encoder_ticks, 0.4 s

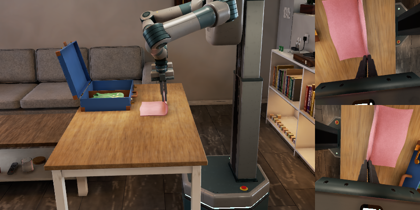R joints 80 20 -121 120 67 -65 17, 392 -58 97, -7 1 -100, 100 1 -7, 4. L joints 78 34 -119 125 63 -67 8, 395 149 96, -7 0 -100, -100 0 7, 5. Torso joints 816. Base. Camera 441 2065 701, 0 -95 -32, -100 1 -2
2959,2272,676,3413,2807,1309,2238,4,2933,2437,696,3466,2768,1282,2138,5,816,0,0,2048

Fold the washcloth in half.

2973,2277,697,3307,2946,1333,2081,0,2955,2424,716,3358,2912,1304,1999,4,816,0,0,2048
